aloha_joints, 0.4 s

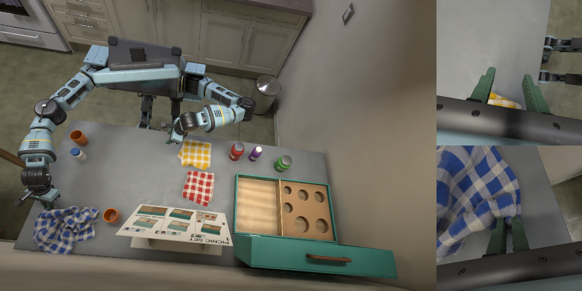R joints 130 28 -91 45 -101 68 29, 798 -330 17, 45 -7 -89, -15 -99 0, 10. L joints 151 59 -91 121 -56 75 -28, 429 162 143, -2 -48 -88, -100 3 1, 44. Torso joints 226. Base. Camera 911 316 1111, -44 9 -90, -7 99 13
[2.640, 1.024, -1.584, 2.114, -0.970, 1.301, -0.490, 0.40, 2.268, 0.485, -1.586, 0.793, -1.767, 1.180, 0.499, 0.09, 0.226, 0.000, 0.000, 0.000]

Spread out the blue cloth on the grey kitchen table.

[2.640, 1.023, -1.584, 2.113, -0.969, 1.301, -0.490, 0.40, 2.267, 0.486, -1.586, 0.795, -1.768, 1.179, 0.501, 0.05, 0.226, 0.000, 0.000, 0.000]
